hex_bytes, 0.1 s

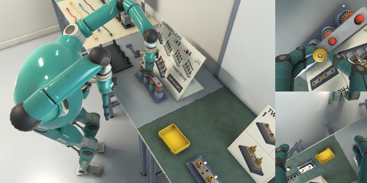R -145 782 614, 0 100 0, 1 0 100, 126, tips 0 -75 146, 12 74 147, -12 74 147. L 37 1005 1008, 0 100 -3, 31 3 95, 21, tips 0 19 145, 12 -19 146, -12 -18 146. Base. Camera 1144, -3 76 65, 100 4 0

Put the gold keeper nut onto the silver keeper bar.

80080080080080080000080080080080080080080080080080080080080980AAC0F4A800800800800800800800800800800800800
